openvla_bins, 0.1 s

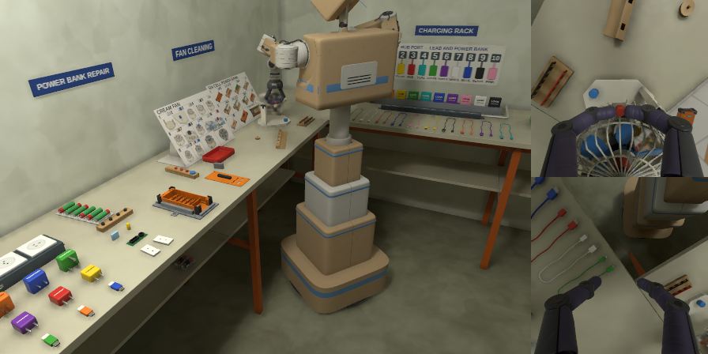R 485 -505 2131, 4 89 45, -91 22 -35, 52, tips 0 -35 146, 0 34 147. L 58 -427 2154, 3 89 45, -96 15 -22, 10, tips 0 14 129, 0 -12 130. Base. Camera 1587, -4 -89 -46

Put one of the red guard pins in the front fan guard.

128 128 128 128 128 128 105 128 128 128 128 128 128 128 128 128 128 128 128 24 128 129 128 128 126 128 128 128 128
